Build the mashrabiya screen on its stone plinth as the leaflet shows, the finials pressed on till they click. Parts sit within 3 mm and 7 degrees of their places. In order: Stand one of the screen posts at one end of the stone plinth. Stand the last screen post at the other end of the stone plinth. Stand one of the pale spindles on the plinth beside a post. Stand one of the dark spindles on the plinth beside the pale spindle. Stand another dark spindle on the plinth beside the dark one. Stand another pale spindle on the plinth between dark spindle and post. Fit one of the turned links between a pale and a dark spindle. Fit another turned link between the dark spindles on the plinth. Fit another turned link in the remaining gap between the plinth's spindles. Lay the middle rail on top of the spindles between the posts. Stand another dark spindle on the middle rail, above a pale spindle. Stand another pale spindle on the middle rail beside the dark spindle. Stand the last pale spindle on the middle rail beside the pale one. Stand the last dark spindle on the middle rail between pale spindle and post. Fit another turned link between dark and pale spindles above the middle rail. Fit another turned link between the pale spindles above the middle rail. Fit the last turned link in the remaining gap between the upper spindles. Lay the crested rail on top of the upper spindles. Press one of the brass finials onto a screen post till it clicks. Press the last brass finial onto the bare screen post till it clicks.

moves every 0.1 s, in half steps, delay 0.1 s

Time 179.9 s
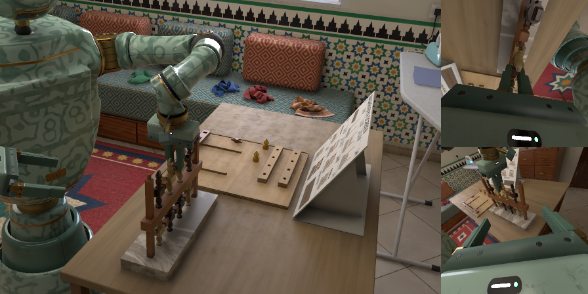C527 R427619441586532540542500409110e309599418 L481636483505599515405500531014e497582552

L500508500
L498510500492500503500
L498514502483500506500
L501516508479500506500
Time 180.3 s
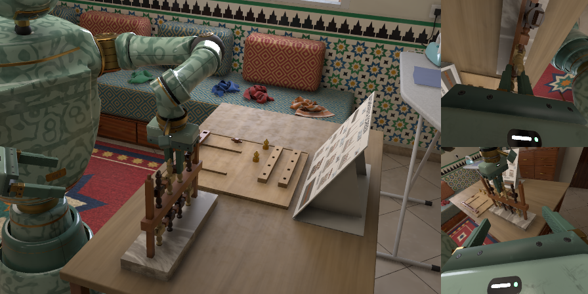C527 R427619441586532540542500409110e309599418 L480637482504599513405500532014e497583552

L503514508481500506500
L501510506489500505500
hold
hold
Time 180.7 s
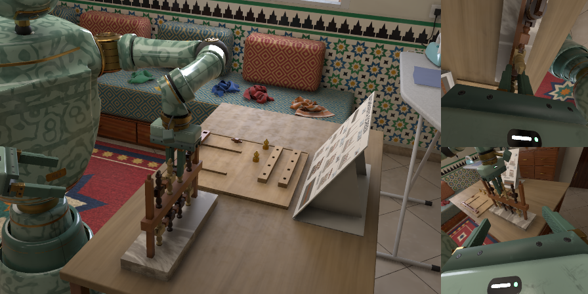C527 R427619441586532540542500409110e309599418 L481640483500600501405500532014e500588559

hold
L501500506498500500513
hold
L500502504
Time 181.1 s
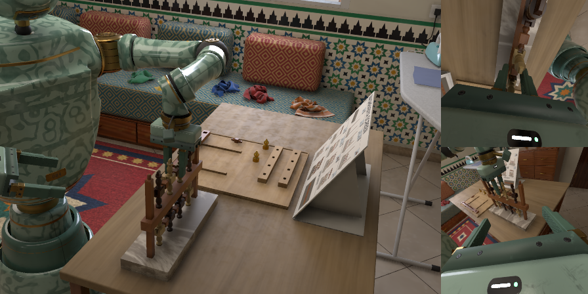C527 R427619441586532540542500409110e309599418 L481640483500600500405500532027e500588559

hold
L500500504
L500482504
L500458504500498500500
